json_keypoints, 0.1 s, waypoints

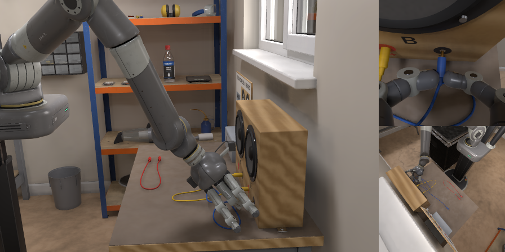R 688 -187 52, 67 -2 -74, -3 -100 0, 4, tips 0 -16 158, 30 125 155, 0 12 160, -30 127 155. Camera 500 -1142 537, 5 96 -26, 100 -6 -3
{"arm": {"points": [608.1, -183.8, 141.0, 688.6, -174.3, 51.6, 687.8, -198.8, 51.7], "thumb": [0.0, -15.8, 158.0], "index": [30.3, 125.5, 155.3], "middle": [0.0, 11.9, 160.1], "ring": [-30.3, 126.9, 154.8]}}

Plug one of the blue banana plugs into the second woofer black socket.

{"arm": {"points": [613.0, -183.5, 141.2, 693.5, -176.4, 51.9, 692.9, -196.3, 52.1], "thumb": [0.0, -2.0, 149.3], "index": [30.3, 125.9, 154.9], "middle": [0.0, -9.7, 145.5], "ring": [-30.3, 126.6, 155.1]}}
